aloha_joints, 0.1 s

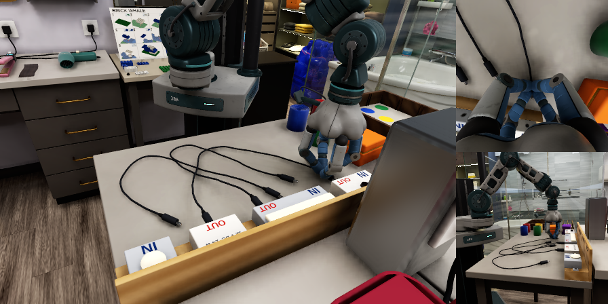R joints -19 -49 31 103 0 46 -35, 368 422 19, 0 0 -100, -21 98 0, 5, tips 0 -10 152, 9 0 152, 0 14 155, -14 0 155. Torso joints 576. Base. Camera 908 334 360, -83 -20 -53, -26 96 5
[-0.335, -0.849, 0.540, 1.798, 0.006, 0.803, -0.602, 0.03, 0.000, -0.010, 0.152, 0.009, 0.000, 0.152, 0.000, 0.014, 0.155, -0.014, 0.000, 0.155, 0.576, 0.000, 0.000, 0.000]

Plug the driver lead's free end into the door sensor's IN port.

[-0.339, -0.844, 0.547, 1.789, 0.006, 0.808, -0.603, 0.00, 0.000, 0.004, 0.144, -0.014, 0.000, 0.135, 0.000, -0.014, 0.135, 0.016, 0.000, 0.134, 0.576, 0.000, 0.000, 0.000]
